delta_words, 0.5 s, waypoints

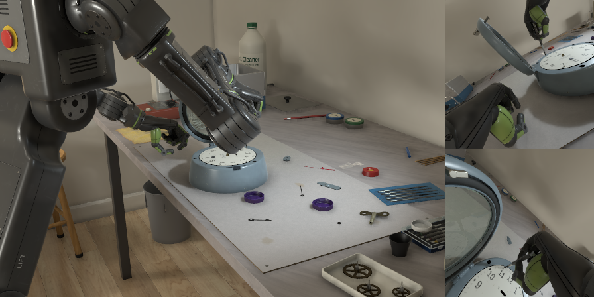R 47 429 1401, 9 100 2, 87 -8 49, 0, tips 17 35 106, 19 52 108, 7 45 63, -10 43 56, -22 42 51. L -152 529 1493, 36 93 -8, -88 31 -37, 3, tips 17 -34 107, 18 -60 107, 6 -43 74, -10 -40 66, -21 -39 59. Base. Camera 554, -1 33 94, 100 4 0

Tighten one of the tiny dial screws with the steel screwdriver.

R left 2 down 3 near 1 tipnear 1 cw 11 open 1t501512494i503487491m500500500r500500500l500500500 L right 0 tipaway 0 open 1t500500500i500500500m500500499r500500500l500500500
